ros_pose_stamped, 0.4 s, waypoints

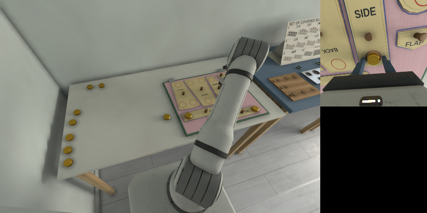R 504 -452 30, -14 2 -99, -6 -100 -1, 50. Base. Camera -4 129 718, 60 -17 -78, -28 -96 0
pose: {position: {x: 0.5044, y: -0.4521, z: 0.0297}, orientation: {x: -0.997, y: 0.028, z: 0.071, w: 0.006}}
gripper: {position: 0.0504}
base: {forward: 0.0000, left: 0.0000, turn_left: 0.000}

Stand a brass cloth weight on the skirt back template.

pose: {position: {x: 0.5043, y: -0.4468, z: 0.0551}, orientation: {x: -0.997, y: 0.031, z: 0.071, w: 0.006}}
